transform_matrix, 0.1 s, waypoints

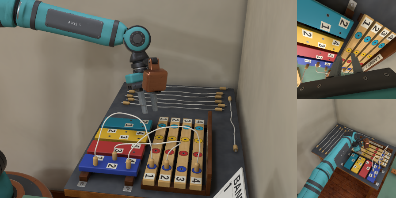R 564 -404 120, -2 -38 -92, 100 -4 0, 27. Base. Camera 45 -1278 642, 46 78 -43, 86 -51 0
matrix: 0.032 0.999 -0.017 0.564 0.924 -0.036 -0.381 -0.404 -0.382 -0.003 -0.924 0.120; gripper: 0.027
base: 0.000 0.000 0.000

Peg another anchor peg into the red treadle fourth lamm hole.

matrix: -0.251 0.967 0.051 0.590 0.947 0.257 -0.194 -0.315 -0.201 0.000 -0.980 0.119
base: 0.000 0.000 -0.001
